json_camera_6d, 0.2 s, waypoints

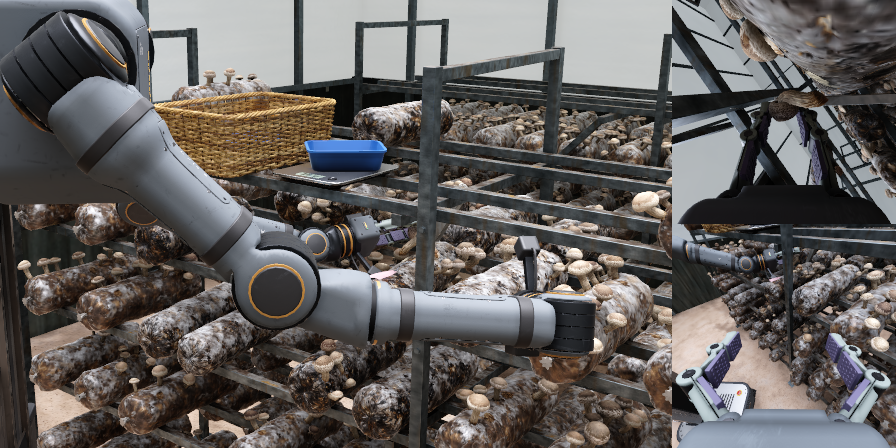R 208 119 1181, -20 3 98, 98 5 20, 106. L 153 7 1715, 89 -16 43, -26 58 77, 33. Camera 1539, 1 -96 -26
{"right": {"position": [0.208, 0.119, 1.181], "rotation": [0.042, -0.998, 0.039, 0.979, 0.049, 0.199], "gripper": 0.106}, "left": {"position": [0.153, 0.007, 1.715], "rotation": [0.371, 0.797, -0.476, -0.263, 0.582, 0.769], "gripper": 0.033}}

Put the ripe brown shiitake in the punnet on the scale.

{"right": {"position": [0.207, 0.118, 1.180], "rotation": [0.042, -0.998, 0.039, 0.979, 0.049, 0.198], "gripper": 0.105}, "left": {"position": [0.116, 0.008, 1.696], "rotation": [0.471, 0.545, -0.693, -0.146, 0.823, 0.548], "gripper": 0.032}}
